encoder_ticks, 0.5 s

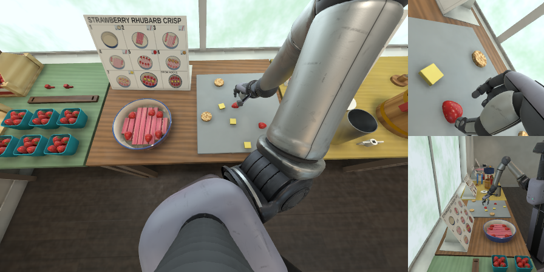R joints 150 24 -33 126 -52 25 20, 400 -349 57, 0 0 -100, 100 -10 0, 23, tips 13 15 104, 12 64 105, 5 36 62, -8 34 55. Torso joints 712. Base. Head -26 67. Camera 103 -27 580, 35 -17 -92, -44 -90 0
3749,2320,1673,3484,1460,2328,2276,23,13,15,104,12,64,105,5,36,62,-8,34,55,712,0,0,2048,1752,2810

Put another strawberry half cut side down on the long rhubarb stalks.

3733,2307,1671,3489,1491,2342,2269,23,13,14,104,12,64,105,5,36,62,-8,34,55,712,0,0,2048,1752,2809
